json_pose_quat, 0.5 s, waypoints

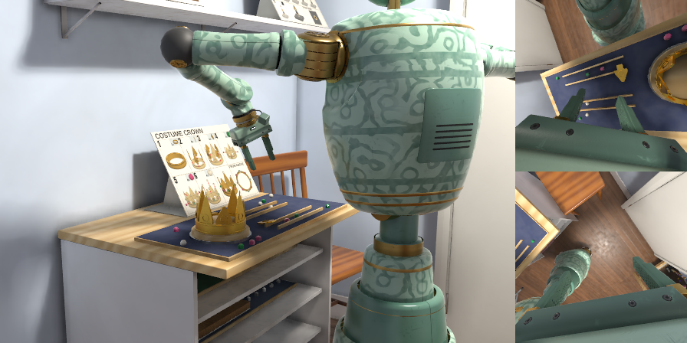R 353 -449 369, 0 0 -100, 0 -100 0, 110. L 347 216 201, -2 -38 -92, 5 92 -38, 56. Base. Camera -1039 988 438, 87 -47 -17, -48 -88 0
{"right": {"position": [0.353, -0.449, 0.369], "rotation": [0.001, -1.000, -0.001, 0.001], "gripper": 0.110}, "left": {"position": [0.347, 0.216, 0.201], "rotation": [0.006, -0.029, -0.980, 0.196], "gripper": 0.056}, "base": [0.000, 0.000, 0.000]}

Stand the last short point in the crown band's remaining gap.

{"right": {"position": [0.351, -0.447, 0.370], "rotation": [-0.001, -1.000, -0.001, 0.000]}, "left": {"position": [0.346, 0.217, 0.202], "rotation": [0.005, -0.029, -0.980, 0.197]}, "base": [0.010, -0.016, -0.024]}
